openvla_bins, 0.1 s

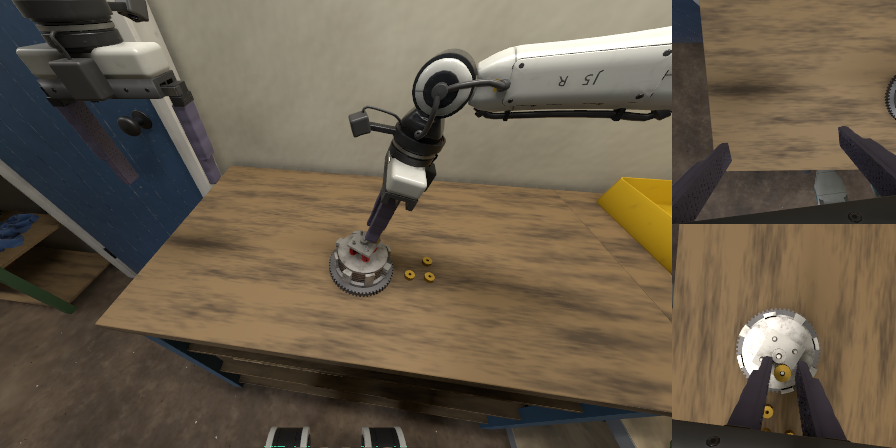R 74 9 445, -19 66 73, 20 -70 69, 28. L -270 -81 364, 0 70 72, 100 0 0, 128. Base. Head 0 46. Camera 456, 0 -70 -72

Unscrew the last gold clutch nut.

128 130 130 128 128 128 56 128 128 128 128 128 128 255 128 128 128 128 128
